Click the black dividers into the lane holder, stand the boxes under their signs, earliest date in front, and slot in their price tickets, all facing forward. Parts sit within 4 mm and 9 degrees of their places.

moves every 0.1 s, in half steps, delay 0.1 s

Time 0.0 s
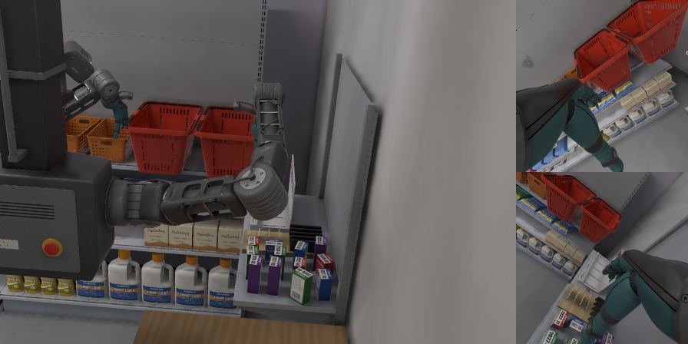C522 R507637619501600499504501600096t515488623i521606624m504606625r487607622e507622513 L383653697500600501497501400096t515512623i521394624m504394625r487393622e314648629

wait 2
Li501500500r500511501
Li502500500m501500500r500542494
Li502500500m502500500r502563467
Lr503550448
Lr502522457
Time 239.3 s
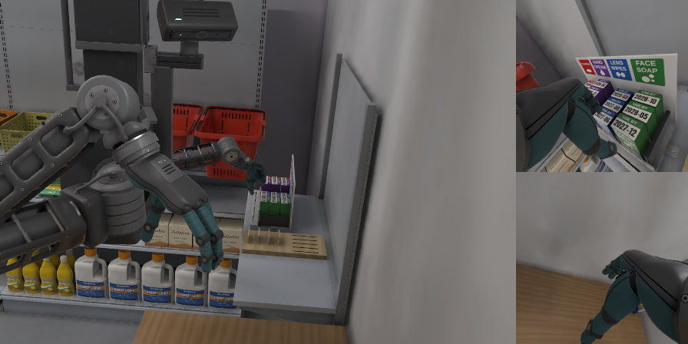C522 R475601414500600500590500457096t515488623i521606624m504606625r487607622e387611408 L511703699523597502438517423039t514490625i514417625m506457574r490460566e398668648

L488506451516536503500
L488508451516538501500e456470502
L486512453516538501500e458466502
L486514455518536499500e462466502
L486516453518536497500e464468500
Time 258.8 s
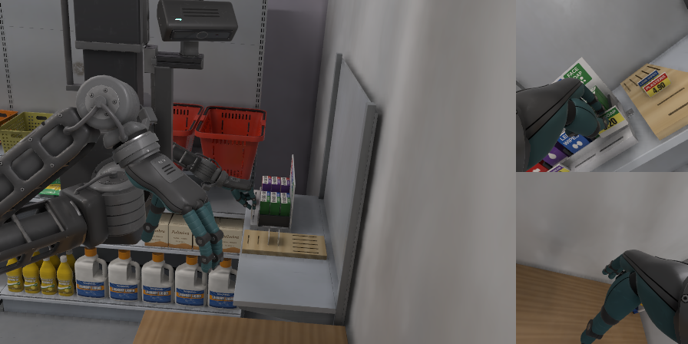C522 R474601414500600500590500457096t515488623i521606624m504606625r487607622e387611408 L505719693542591504409542506000t519449620i521437626m505464572r491468567e394636666

L505520516e514520499
Le506506500
hold
hold
hold
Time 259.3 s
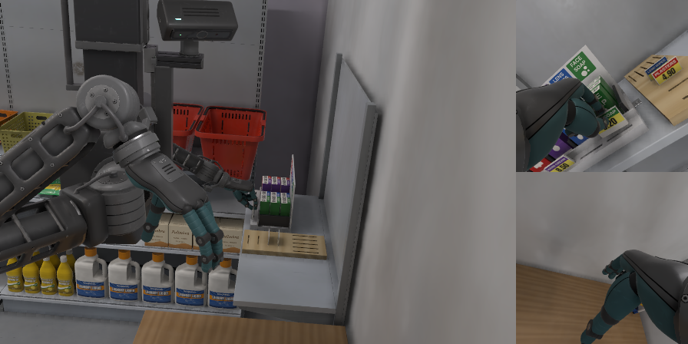C522 R474601414500600500590500457096t515488623i521606624m504606625r487607622e387611408 L507723698542591505409542506000t519449620i521437626m505464572r491468567e398640666

L500500500
L502502500500498500500
L502506498500496500500
L504508498500496500500
L502508498
L502508500500498500500
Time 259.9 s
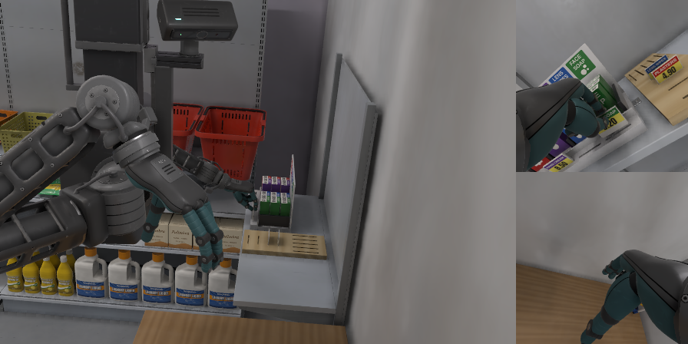C522 R474601414500600500590500457096t515488623i521606624m504606625r487607622e387611408 L507724698542591506409542504000t519449620i521437626m505464572r491468567e398642666

L500512500
L500510500
L500506500
hold
hold
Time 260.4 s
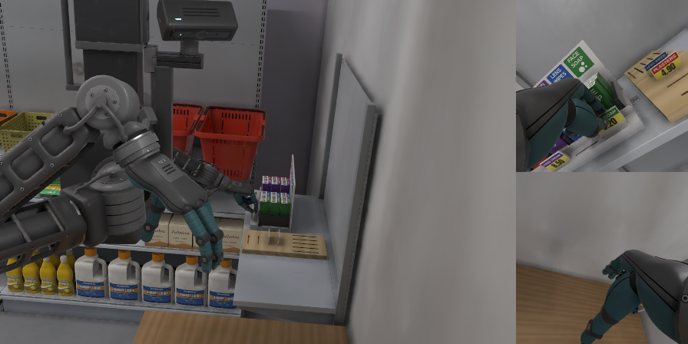C522 R474601414500600500590500457096t515488623i521606624m504606625r487607622e387611408 L507726698542591506409542503000t519449620i521437626m505464572r491468567e398643665

hold
L500504502496500500500
L500510504492502502500
L502512504490502502500
L502508504492500502500
L500506502
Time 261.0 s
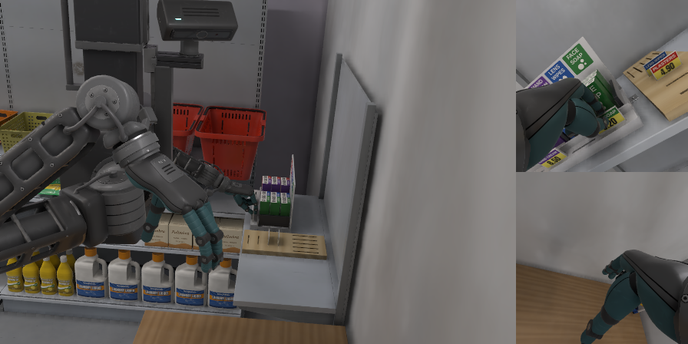C522 R474601414500600500590500457096t515488623i521606624m504606625r487607622e387611408 L507728698541591502409541502000t519449620i521437626m505464572r491468567e401643666

hold
hold
hold
hold
Lt500512504i500498500
Lt499527506i500497500
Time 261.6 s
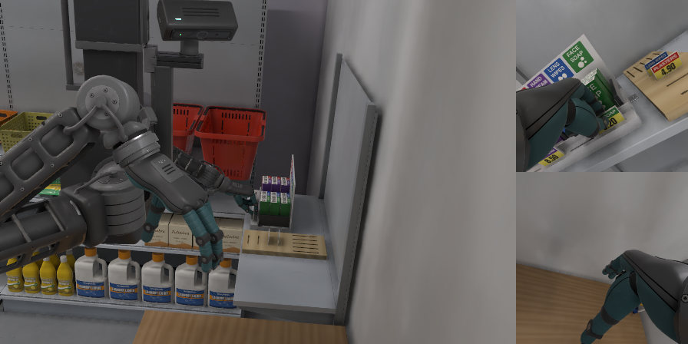C522 R474601414500600500590500457096t515488623i521606624m504606625r487607622e387611408 L507729698540592500408540501000t519449620i521437626m505464572r491468567e401643666

Lt499536506i500496500
Lt499517503i500498500
Lt499496500
Lt499486498i500501499
Lt499488498
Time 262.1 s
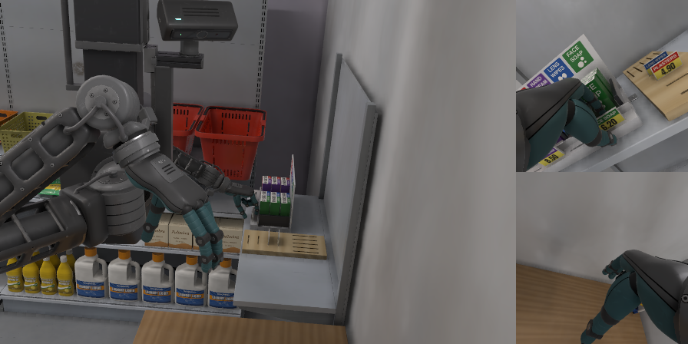C522 R474601414500600500590500457096t515488623i521606624m504606625r487607622e387611408 L507729698540592500408540501013t518477627i521433626m505464572r491468567e401643666

Lt500493498
hold
hold
L498478500
L498454496
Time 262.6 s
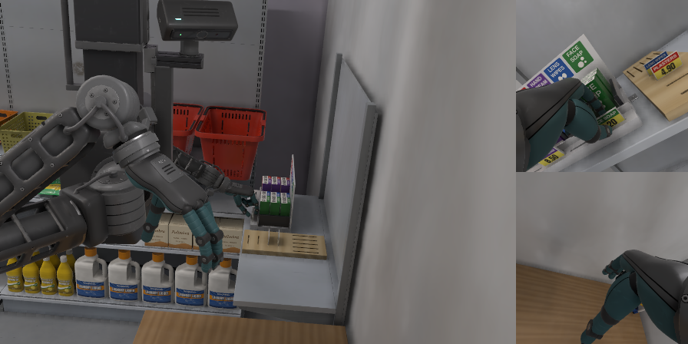C522 R474601414500600500590500457096t515488623i521606624m504606625r487607622e387611408 L507729698540592500408540501000t518464624i521434625m505464572r491468567e401643666

L493436478
L490436458502500500500e456454496
L494446452504502500500e455478486
L504458456508502500500e463502482
L510462461508502500500e467512479
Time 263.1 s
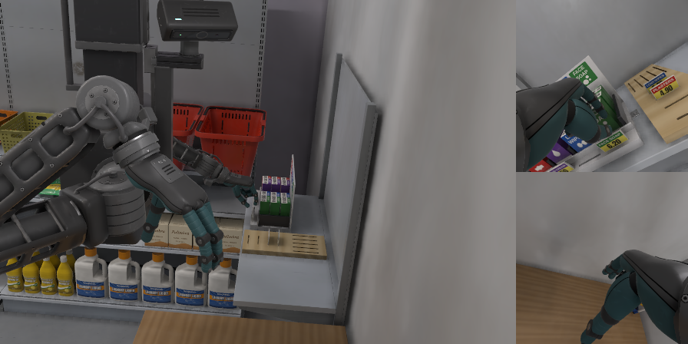C522 R474601414500600500590500457096t515488623i521606624m504606625r487607622e387611408 L506715691540592502408540502000t518464624i521434625m505464572r491468567e393634666

L510464461510502500500e473512481
L512466463510502500500e479510485
L514470463510502500500e485508489
L516470463510502500500e490504492
L514470463510502500500e492510490
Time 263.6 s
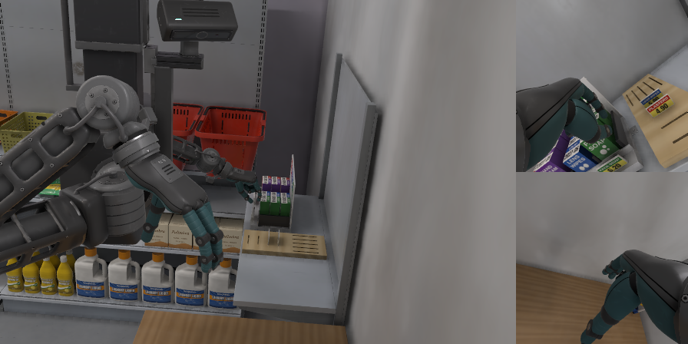C522 R474601414500600500590500457096t515488623i521606624m504606625r487607622e387611408 L509706682540591509409540507000t518464624i521434625m505464572r491468567e387636662

L518464453512502499500e483550469
L525454441516502499500e481600441
L531448431520502499500e493624426
L533448428520502499500e513624423
L529456437516502499500e525604431
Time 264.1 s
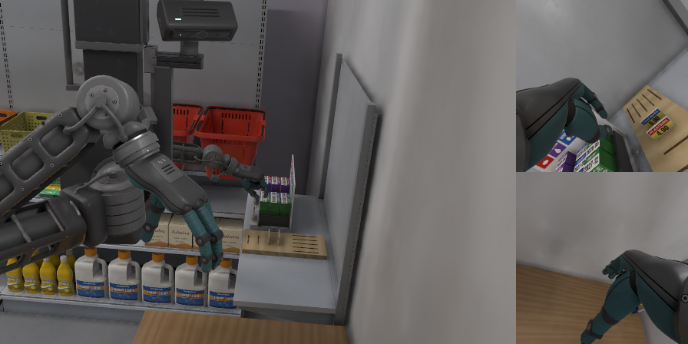C522 R474601414500600500590500457096t515488623i521606624m504606625r487607622e387611408 L514696669541589520409539514000t518464624i521434625m505464572r491468567e384652652

L522478453510502500500e526570449
L513498471e517538471
Le507516488
L502502498
hold
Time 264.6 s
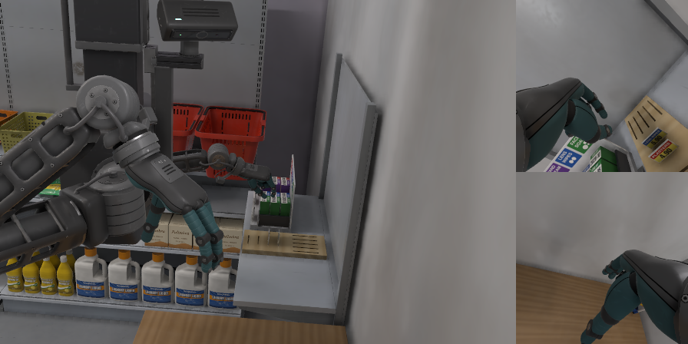C522 R474601414500600500590500457096t515488623i521606624m504606625r487607622e387611408 L519690659542587527409538518000t518464624i521434625m505464572r491468567e389669640

hold
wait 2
L498502500
L498504500
hold
hold
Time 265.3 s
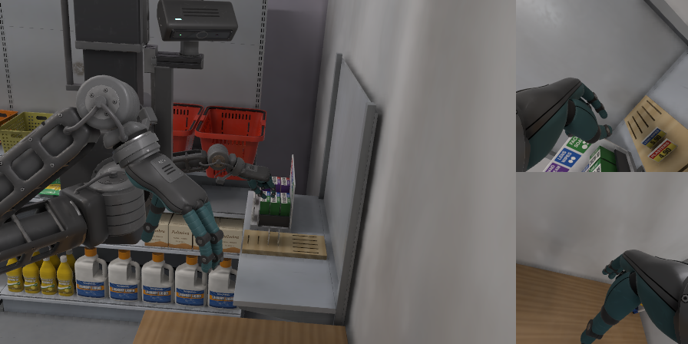C522 R474601414500600500590500457096t515488623i521606624m504606625r487607622e387611408 L519691659541587526409538518000t518464624i521434625m505464572r491468567e388669640

hold
R500502500 L500502500
R500512500e500512500 L500512500e500510502
R500528500e500528500 L500528500e500528502
R500544500e498544500 L500544502e500542500
R500554500e494550504 L500552500e500546496
R500550500e496546502 L500550500e500544498
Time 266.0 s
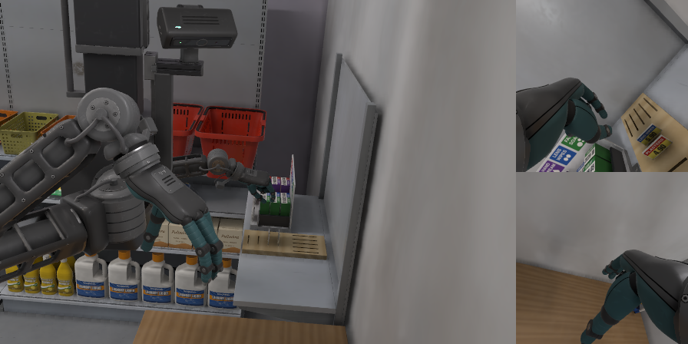C522 R475608414500600500590500457096t515488623i521606624m504606625r487607622e386619409 L519697659541587526409538518000t518464624i521434625m505464572r491468567e388676640

R500546500e498544500 L500546500e500544500
R500542500e500544500 L500542500e500544500
R500542500e500544500 L500542500e500544500
R500542500e500544500 L500542500e500544500
R500540500e502542498 L500540500e500544502
